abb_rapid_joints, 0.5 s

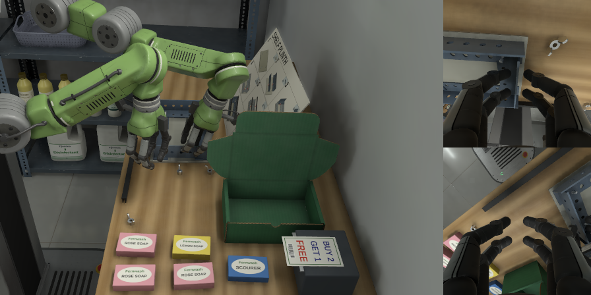R joints -17 -39 68 87 114 155 74, 369 -109 95, 0 0 -100, 54 84 0, 19, tips 19 -17 147, 18 17 146, -18 17 146, -18 -17 147. L joints -23 14 57 19 133 141 -118, 468 1 51, -36 2 -93, 5 -100 -4, 18, tips 18 17 146, 18 -17 147, -18 -18 146, -18 17 146. Torso joints 822. Base. Camera 467 -964 791, 7 79 -61, 100 -4 6
T_ROB_R: MoveAbsJ [-17.5,-38.5,67.7,86.6,113.6,155.0,73.9], vmax, fine, tool0;
T_ROB_R: g_MoveTo 18.6;
T_ROB_R: Set_thumb [18.5,-17.2,146.6];
T_ROB_R: Set_index [18.4,17.4,146.2];
T_ROB_R: Set_middle [-18.4,17.2,146.2];
T_ROB_R: Set_ring [-18.4,-16.9,146.5];
T_ROB_L: MoveAbsJ [-22.8,14.2,56.7,18.9,132.7,141.2,-117.6], vmax, fine, tool0;
T_ROB_L: g_MoveTo 18.4;
T_ROB_L: Set_thumb [18.3,17.1,146.5];
T_ROB_L: Set_index [18.4,-17.4,146.6];
T_ROB_L: Set_middle [-18.4,-17.6,146.3];
T_ROB_L: Set_ring [-18.4,16.8,146.1];
Set_torso [822.2];
Set_base [0.0,0.0,0.0];

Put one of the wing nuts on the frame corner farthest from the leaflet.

T_ROB_R: MoveAbsJ [-17.5,-38.4,67.4,86.7,113.8,154.8,74.0], vmax, fine, tool0;
T_ROB_R: g_MoveTo 19.0;
T_ROB_R: Set_thumb [18.5,-17.4,146.7];
T_ROB_R: Set_index [18.4,18.2,146.3];
T_ROB_R: Set_middle [-18.4,17.6,146.1];
T_ROB_R: Set_ring [-18.4,-17.1,146.6];
T_ROB_L: MoveAbsJ [-23.3,3.8,70.5,23.5,124.9,150.2,-100.0], vmax, fine, tool0;
T_ROB_L: g_MoveTo 18.6;
T_ROB_L: Set_index [18.4,-17.6,146.7];
T_ROB_L: Set_middle [-18.4,-18.1,146.6];
T_ROB_L: Set_ring [-18.4,16.9,146.0];
Set_torso [823.1];
Set_base [0.1,-0.1,0.0];
